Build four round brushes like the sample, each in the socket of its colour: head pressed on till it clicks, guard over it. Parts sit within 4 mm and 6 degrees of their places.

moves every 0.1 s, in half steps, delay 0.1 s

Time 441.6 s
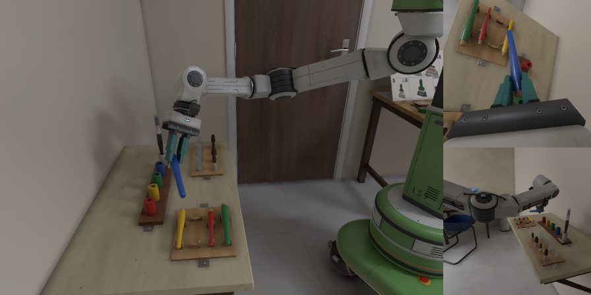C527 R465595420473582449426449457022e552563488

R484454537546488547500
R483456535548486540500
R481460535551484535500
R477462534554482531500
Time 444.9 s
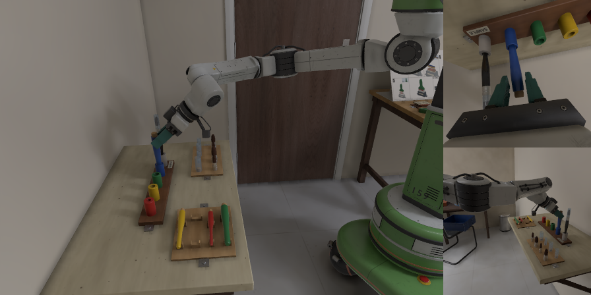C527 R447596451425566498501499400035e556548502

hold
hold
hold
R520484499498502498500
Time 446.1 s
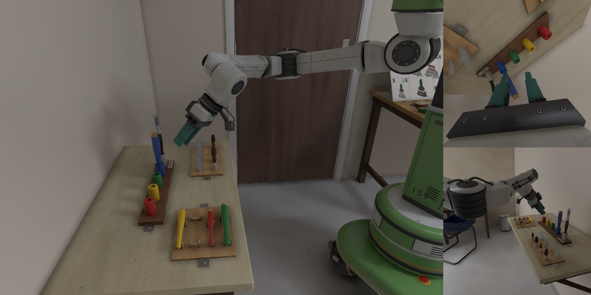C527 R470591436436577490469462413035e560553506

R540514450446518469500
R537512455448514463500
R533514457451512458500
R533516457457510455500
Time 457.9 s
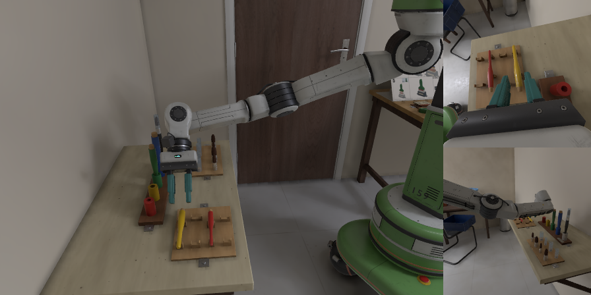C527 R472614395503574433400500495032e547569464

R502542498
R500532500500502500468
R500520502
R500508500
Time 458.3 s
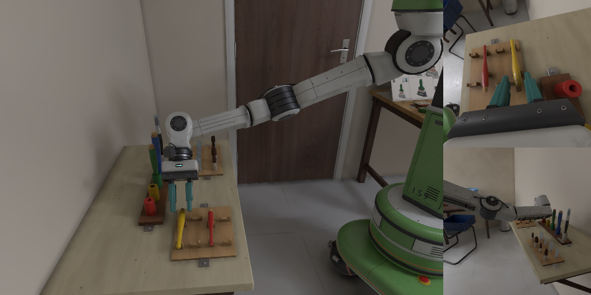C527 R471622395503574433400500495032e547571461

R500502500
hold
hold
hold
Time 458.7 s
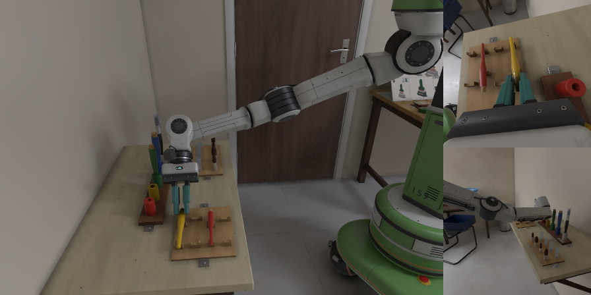C527 R472623395503574433400500496015e548572461

R498476500500498502500
R495452505501494506500
R482436519505480521500
R470436531508468537500
R465440535513466546500
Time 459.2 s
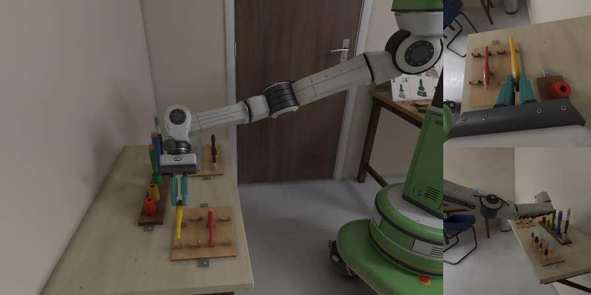C527 R471616396502575434400496492015e546568463

R466450532514468552500
R470456529517472556500
R476458528521476555500e514500550
R481458525525480556500
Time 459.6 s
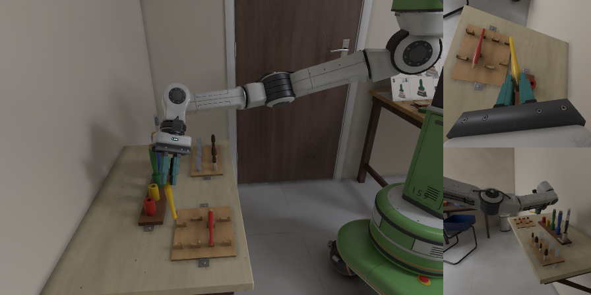C527 R462603404487580442416460464015e546562471

R486458522529482555500
R490458519536484549500
R491460514541486546500
R490462510545484543500
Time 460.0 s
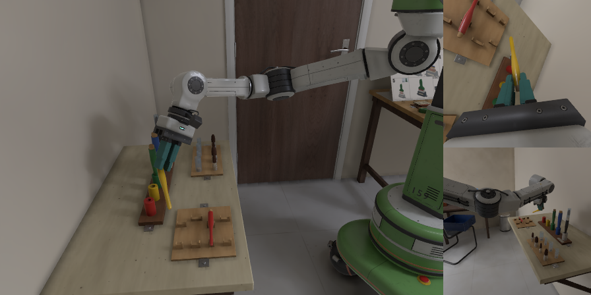C527 R459595409462581456443442442015e548560481

R490462510548482538500
R488464511551480534500
R486466511552476529500
R483470514551472525500
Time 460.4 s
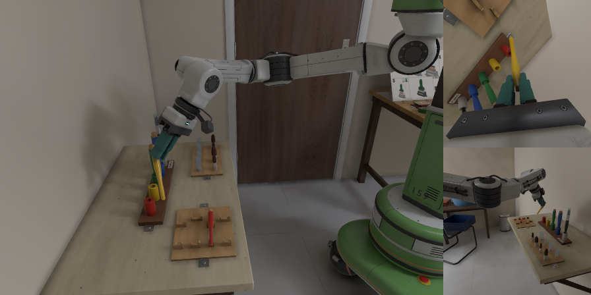C527 R457587411442578478469454417015e546549484

R481474515549468524500e496462499
R480480519547466524500e498476502
R479488523542464521500e502482510
R481506523530472514500e505494513
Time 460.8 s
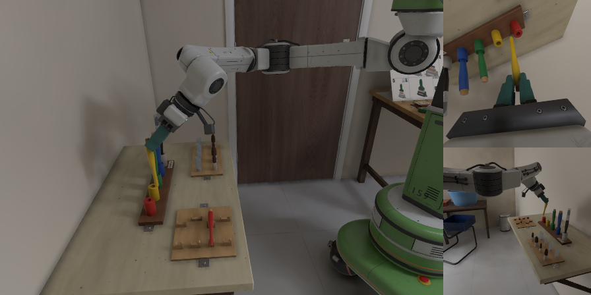C527 R452581414431572491496484401015e545540484

R486522518516484509500e504504509
R494520510507494505500
R498506502
hold
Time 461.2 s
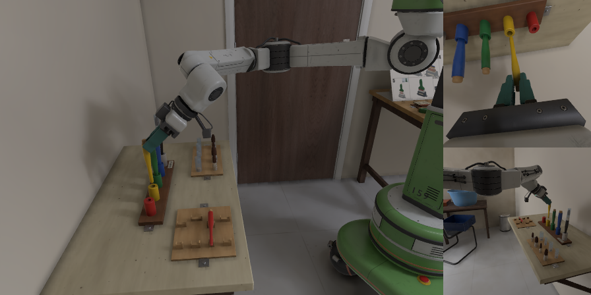C527 R449584418427568492511500401015e546540486

hold
hold
R500508502
R501522504498500500500
R501540504
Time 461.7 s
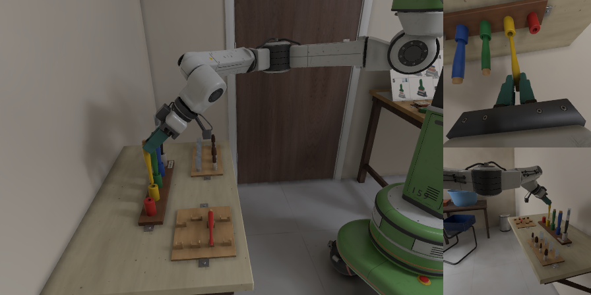C527 R449585418427568492511500401015e546540486

R500552502
R500552500
R500546498500500500514
R502530500
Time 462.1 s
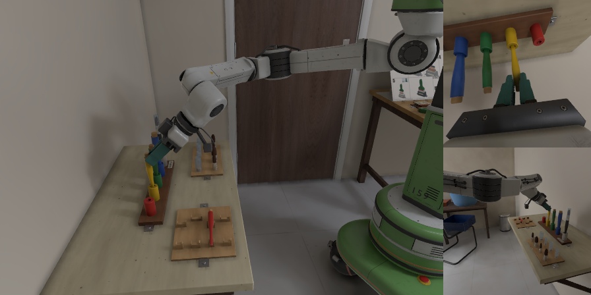C527 R449596419427567491511499401015e546545486

R502512500
R500502500
R500500500
hold
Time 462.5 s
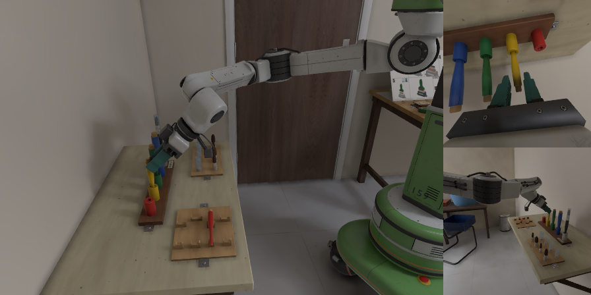C527 R449599418427567491511499401029e547548485

hold
hold
hold
hold
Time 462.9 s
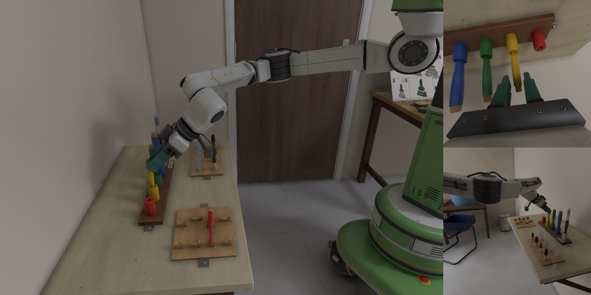C527 R449599418427567491511499401029e547548485

hold
R519484502498502500500
R539470499493506497500
R553472490479518490500
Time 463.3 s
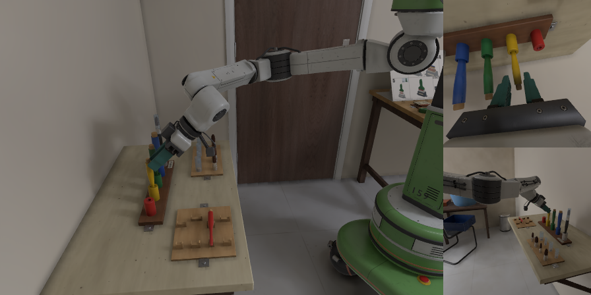C527 R452597419427567491510498401029e547547486

R561484478465532481490
R557496471458536477500e507532503
R548502468453534476500e508544498
R542508468449532475500
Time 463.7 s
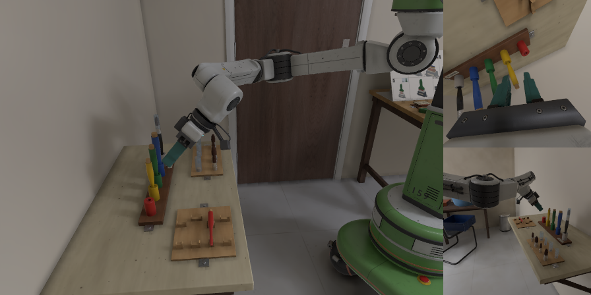C527 R464594414434574488486472405029e549549489

R538508469449528473500
R535512472450522468500
R533512472449518465500
R531510474452516462500
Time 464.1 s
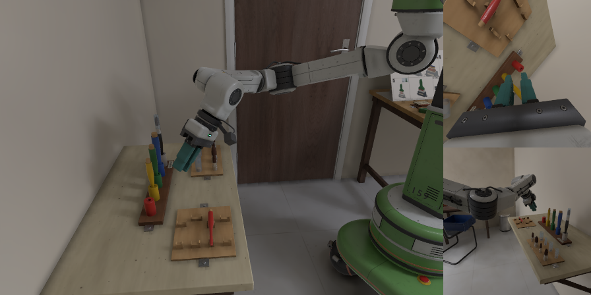C527 R472596407448580471459446426019e552559490

R529510475455514457500
R527512475460514452500
R527514475466514448500
R529514475471516447500
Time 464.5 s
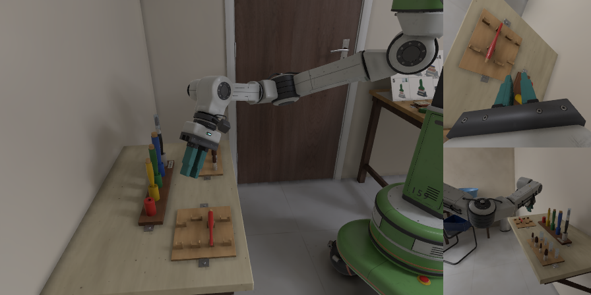C527 R478599402470581449433445451019e554568488

R531518472475520444500
R533522472479526445500
R535526472484528446500
R533534472486532448500
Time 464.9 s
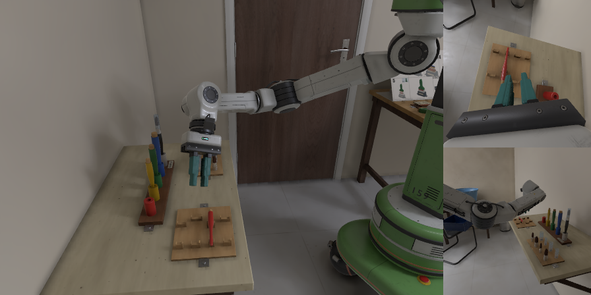C527 R485603396494578438409471472019e553573481

R529544473489534453500e513540476
R521550483492526467500
R510546491496516482500
R503526497
